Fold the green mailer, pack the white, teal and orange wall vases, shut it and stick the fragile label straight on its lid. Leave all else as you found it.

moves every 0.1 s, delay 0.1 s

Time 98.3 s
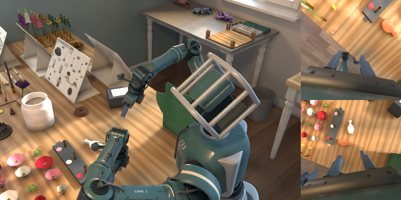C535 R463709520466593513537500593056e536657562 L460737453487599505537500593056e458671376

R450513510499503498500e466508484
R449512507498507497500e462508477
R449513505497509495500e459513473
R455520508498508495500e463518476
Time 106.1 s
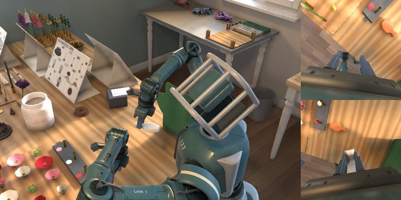C535 R484723514480598508537500593021e541659567 L460737453487599505537500593056e457671376

R500500500 L499502505500496499500
L498505513500488498500
L497507518500483498500
L497508520501481498500
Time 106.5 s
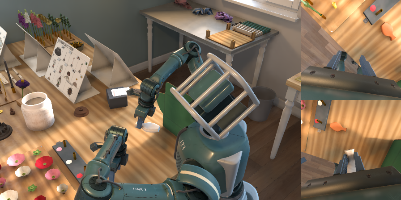C535 R484723514480598508537500593021e541659567 L459739458489599503523500597056e456671382

L497508520501481497500
L496508520501481497500
L496507521500481498500e497498524
L497507521500481498500e498498525
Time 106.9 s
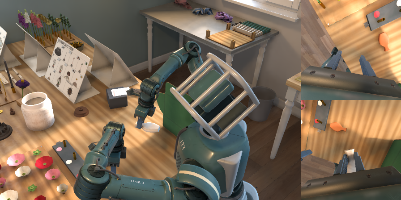C535 R484723514480598508537500593021e541659567 L458742465492600501497498600056e454671390

L497508523501481498500e497502525
L495511528501481497500e497505529
L494513533501482497500
L494514537501481498500
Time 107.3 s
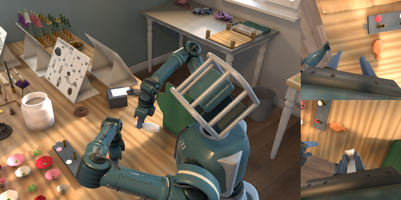C535 R484723514480598508537500593021e541659567 L456746477496600500469499595056e453672402

L494515540501481498500
L493515542501482498500
L493516545501484498500
L492518549501489499500
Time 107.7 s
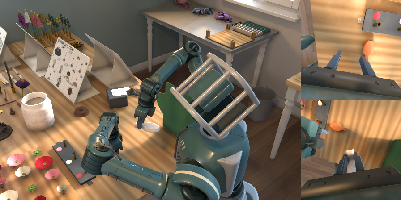C535 R484723514480598508537500593021e541659567 L453753494499600499444500583056e453678419

L491519551500494500500e516522551
L492519550
L494514539
L496507519501500501500
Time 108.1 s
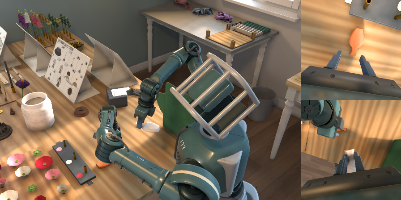C535 R484723514480598508537500593021e541659567 L450761515500600499437501578056e460688441

L497502506
L499500501
hold
hold
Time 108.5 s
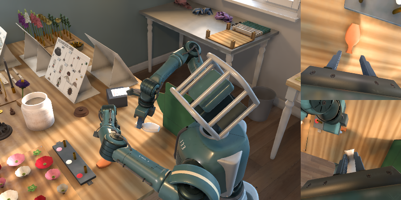C535 R484723514480598508537500593021e541659567 L450762518500600500437500577056e463691446

hold
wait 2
L499500501
hold
L500500500
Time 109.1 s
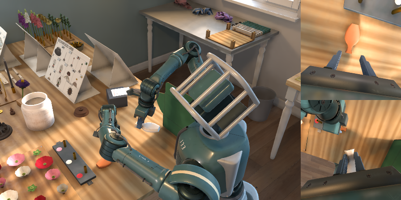C535 R484723514480598508537500593021e541659567 L449761518499600500437500577056e463691446

hold
hold
L500517499
L500534497
L500536497
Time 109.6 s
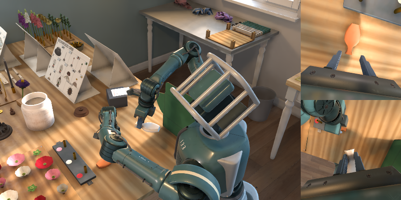C535 R484723514480598508537500593021e541659567 L449766518500600500437500578056e462693446

L500526499
L501517501e502509503
L500511500e502502501
hold
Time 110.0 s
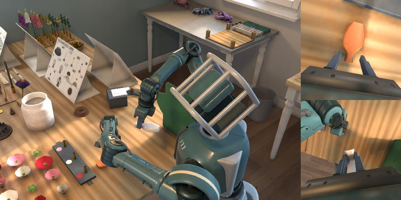C535 R484723514480598508537500593021e541659567 L449777518500600500437500578056e463700447

L500502500
hold
L500500500
L500500500500500500460
